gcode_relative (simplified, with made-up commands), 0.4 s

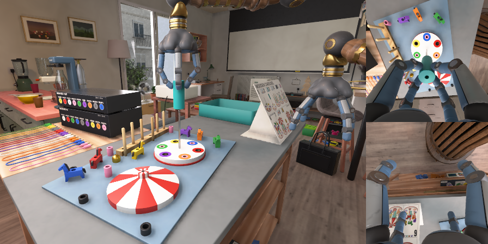R 408 11 130, 0 0 -100, 0 100 0, 195, tips 0 -110 179, 109 0 179, 0 109 179, -109 0 179. L 445 542 283, 0 0 -100, -2 -100 0, 34, tips 0 27 178, 28 0 179, 0 -27 179, -28 0 179. Base. Camera -259 548 346, 96 -3 -28, -3 -100 0

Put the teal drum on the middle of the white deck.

T2 G91 G1 X3.6 Y-0.5 Z-8.8 A0.0 B0.0 C0.0 S20.0
